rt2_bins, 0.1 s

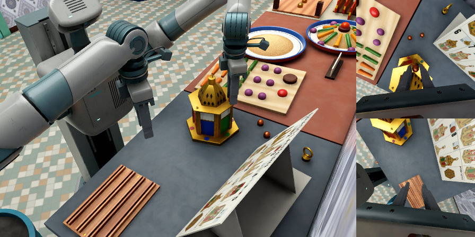R 454 -98 241, 0 0 -100, 88 -47 0, 42. L 508 239 150, 0 0 -100, 73 -68 0, 27. Base. Camera 939 -449 794, -53 52 -67, 75 66 -8

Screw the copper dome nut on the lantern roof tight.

0 128 128 128 128 128 128 170 128 128 128 128 128 102 201 128 128 128
